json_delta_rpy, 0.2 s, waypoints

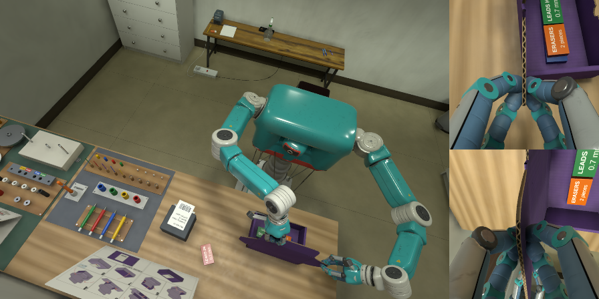R 575 -13 264, 25 26 -93, -72 69 0, 3, tips 0 -7 123, 8 0 122, 0 9 123, -7 0 122. L 576 199 178, -2 -70 -71, -73 -48 49, 1, tips 0 7 122, 8 0 123, 0 -8 122, -7 0 122. Base. Camera 793 -191 1077, -51 -11 -85, -34 94 8

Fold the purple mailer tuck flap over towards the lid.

{"right": {"position": {"x": -14.8, "y": -1.3, "z": -5.2}, "rotation": {"roll": -0.5, "pitch": -8.8, "yaw": 2.5}, "grip": 0.00, "thumb": {"thumb_x": 0.0, "thumb_y": 23.8, "thumb_z": -17.9}, "index": {"index_x": -31.9, "index_y": 1.0, "index_z": -28.0}, "middle": {"middle_x": 0.0, "middle_y": -32.6, "middle_z": -29.8}, "ring": {"ring_x": 31.0, "ring_y": 1.0, "ring_z": -28.0}}, "left": {"position": {"x": -0.3, "y": 0.3, "z": 0.3}, "rotation": {"roll": 0.0, "pitch": 0.0, "yaw": -0.1}, "grip": 0.00, "thumb": {"thumb_x": 0.0, "thumb_y": -22.3, "thumb_z": -17.1}, "index": {"index_x": -33.0, "index_y": 0.0, "index_z": -29.6}, "middle": {"middle_x": -1.0, "middle_y": 32.0, "middle_z": -29.0}, "ring": {"ring_x": 32.0, "ring_y": 0.0, "ring_z": -27.0}}, "base": {"forward": -0.1, "left": 0.0, "turn_left": 0.0}}
